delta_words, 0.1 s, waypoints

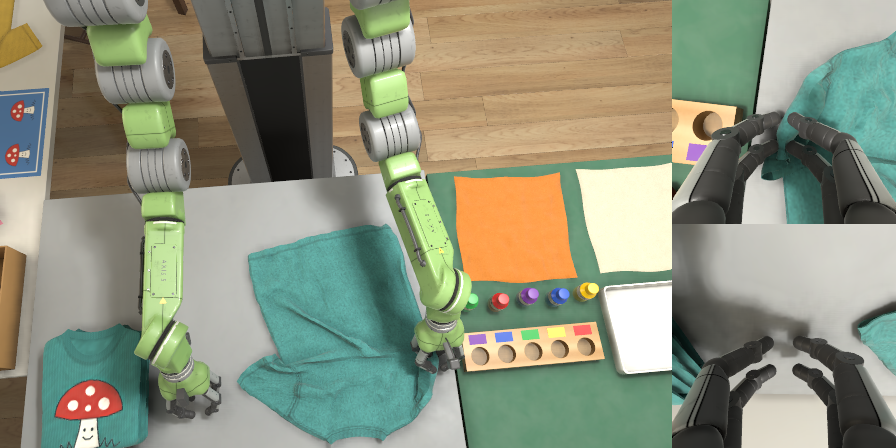R -278 1154 -3, 7 91 -41, 98 0 18, 21, tips 19 -18 147, 18 18 147, -18 17 147, -18 -17 147. L 213 1155 84, 7 91 -42, -98 0 -18, 7, tips 18 11 146, 18 -12 147, -18 -13 147, -18 11 146. Base. Camera 1179, 0 95 32, 100 0 0

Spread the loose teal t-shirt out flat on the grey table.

R right 1 up 7 near 1 tipaway 0 open 22t500489499i500512500m500509500r500491500 L left 1 down 2 away 1 tipaway 0 close 5t500498500i500503500m500504500r500498500 B500500500
